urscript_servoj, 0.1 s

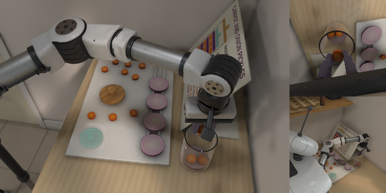R joints -46 102 91 68 85 97 60, 854 148 148, 0 12 -99, -99 -13 -1, 27. Torso joints 605. Base. Camera 765 -260 717, -11 66 -75, 99 15 -1
servoj([-0.7991, 1.7783, 1.5819, 1.1915, 1.4875, 1.6892, 1.0525])
rq_move(193)
set_torso([0.605])
set_base([0.000, 0.000, 0.0000])

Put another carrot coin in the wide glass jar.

servoj([-0.8099, 1.7402, 1.6138, 1.2213, 1.5218, 1.6442, 1.0358])
rq_move(214)
